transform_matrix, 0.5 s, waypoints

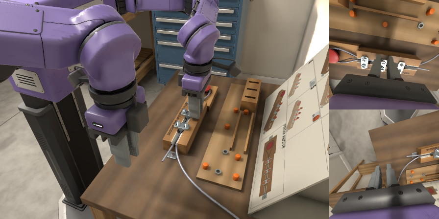R 418 -277 143, 0 0 -100, 1 100 0, 18. L 458 -5 59, 0 0 -100, 2 -100 0, 20. Base. Camera 623 -520 472, -36 71 -60, 91 42 -5
right matrix: -1.000 0.013 -0.004 0.418 0.013 1.000 -0.001 -0.277 0.004 -0.001 -1.000 0.143; gripper: 0.018
left matrix: 1.000 0.020 0.000 0.458 0.020 -1.000 0.001 -0.005 0.000 -0.001 -1.000 0.059; gripper: 0.020
base: 0.000 0.000 0.000

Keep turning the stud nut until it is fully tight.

right matrix: -1.000 0.013 -0.005 0.418 0.013 1.000 -0.001 -0.277 0.005 -0.001 -1.000 0.143
left matrix: 0.479 0.878 0.000 0.453 0.878 -0.479 0.000 0.004 0.001 0.000 -1.000 0.059
